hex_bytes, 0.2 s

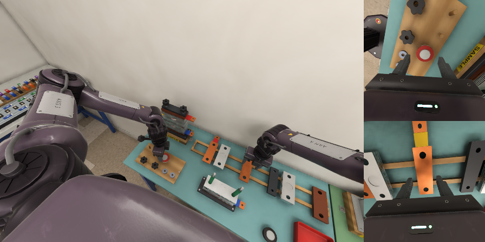R 363 709 283, 0 100 0, 87 0 -49, 57. L -107 693 340, 0 100 0, 15 0 99, 67. Base. Camera 779, 0 77 64, 100 0 0

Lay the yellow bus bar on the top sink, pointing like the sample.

7FE7FC8D08008008007BE800800800800800800642800800800
